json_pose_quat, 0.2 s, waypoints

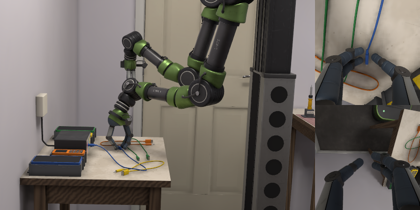R 443 -450 1012, -3 17 -98, -17 97 17, 16, tips 0 -17 146, 12 16 147, -12 16 146. L 470 -35 838, -6 -3 -100, 88 47 -6, 16, tips 0 17 145, 12 -16 147, -12 -16 146. Base. Camera 393 1881 1347, -4 -98 -17, -100 3 3
{"right": {"position": [0.443, -0.450, 1.012], "rotation": [0.005, 0.088, -0.992, -0.087], "gripper": 0.016, "thumb": [0.000, -0.017, 0.146], "index": [0.012, 0.016, 0.147], "middle": [-0.012, 0.016, 0.146]}, "left": {"position": [0.470, -0.035, 0.838], "rotation": [0.017, -0.513, -0.858, 0.028], "gripper": 0.016, "thumb": [0.000, 0.017, 0.145], "index": [0.012, -0.016, 0.147], "middle": [-0.012, -0.016, 0.146]}, "base": [0.000, 0.000, 0.000]}

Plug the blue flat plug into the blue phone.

{"right": {"position": [0.444, -0.450, 1.012], "thumb": [0.000, -0.018, 0.146], "index": [0.012, 0.016, 0.146]}, "left": {"position": [0.471, -0.039, 0.844], "rotation": [-0.005, -0.513, -0.858, -0.009], "gripper": 0.018, "thumb": [0.000, 0.018, 0.146], "index": [0.012, -0.016, 0.146]}}
